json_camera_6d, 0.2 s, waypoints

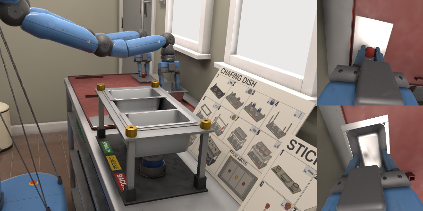R 53 -84 1576, 6 100 5, -94 7 -34, 67. L -87 -182 1933, 6 100 4, -93 7 -35, 29. Base. Camera 490, 4 -95 -32
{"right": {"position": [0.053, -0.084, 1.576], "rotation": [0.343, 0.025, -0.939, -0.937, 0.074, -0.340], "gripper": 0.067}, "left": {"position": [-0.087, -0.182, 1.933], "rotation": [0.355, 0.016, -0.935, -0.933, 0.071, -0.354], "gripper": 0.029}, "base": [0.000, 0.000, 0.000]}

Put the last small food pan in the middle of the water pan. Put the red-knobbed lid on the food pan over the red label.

{"right": {"position": [0.053, -0.106, 1.555], "rotation": [0.343, 0.025, -0.939, -0.937, 0.075, -0.340], "gripper": 0.071}, "left": {"position": [-0.086, -0.201, 1.919], "rotation": [0.355, 0.017, -0.935, -0.932, 0.077, -0.353], "gripper": 0.018}, "base": [0.000, 0.000, 0.000]}
